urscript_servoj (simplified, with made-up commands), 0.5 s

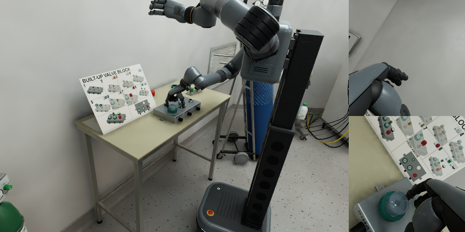R joints 28 18 -66 102 0 -88 67, 468 38 928, -7 -13 -99, 99 9 -8, 52, tips 17 0 124, 28 93 125, 6 44 75, -13 40 67. L joints -31 103 63 142 -141 50 -32, 495 168 1438, 74 -64 -21, -67 -67 -32, 96, tips 17 13 122, 29 -106 123, 6 -107 125, -18 -107 121. Torso joints 801. Base. Camera 31 1163 1493, 32 -82 -47, -92 -39 5
right: servoj([0.4834, 0.3172, -1.1568, 1.7779, -0.0029, -1.5327, 1.1613])
right: rq_move(118)
right: set_thumb([0.017, 0.000, 0.124])
right: set_index([0.028, 0.093, 0.125])
right: set_middle([0.006, 0.044, 0.075])
right: set_ring([-0.013, 0.040, 0.067])
left: servoj([-0.5445, 1.8017, 1.0992, 2.4779, -2.4684, 0.8777, -0.5501])
left: rq_move(0)
left: set_thumb([0.017, 0.013, 0.122])
left: set_index([0.029, -0.106, 0.123])
left: set_middle([0.006, -0.107, 0.125])
left: set_ring([-0.018, -0.107, 0.121])
set_torso([0.801])
set_base([0.000, 0.000, 0.0000])

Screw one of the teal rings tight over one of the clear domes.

right: servoj([0.5189, 0.4143, -1.1904, 1.7801, 0.0989, -1.1730, 0.9961])
right: rq_move(119)
right: set_index([0.027, 0.093, 0.125])
right: set_middle([0.006, 0.044, 0.074])
right: set_ring([-0.013, 0.040, 0.066])
left: servoj([-0.5469, 1.8064, 1.0935, 2.4766, -2.4780, 0.8750, -0.5410])
set_torso([0.802])
set_base([0.000, 0.000, -0.0001])
